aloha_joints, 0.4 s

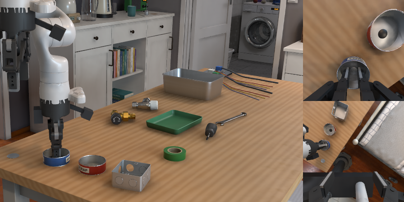R joints -35 15 -57 92 13 80 156, 420 -266 271, 0 0 -100, 0 -100 0, 85. L joints 29 51 -31 76 27 60 107, 465 -67 31, 0 0 -100, 17 -99 0, 18. Camera 620 -1173 501, 8 96 -29, 100 -7 4
[0.498, 0.886, -0.538, 1.333, 0.476, 1.048, 1.861, 0.21, -0.610, 0.258, -0.997, 1.609, 0.219, 1.394, 2.731, 1.00]

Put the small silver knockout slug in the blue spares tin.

[0.497, 0.889, -0.537, 1.337, 0.478, 1.043, 1.860, 0.35, -0.610, 0.258, -0.997, 1.609, 0.219, 1.394, 2.731, 1.00]
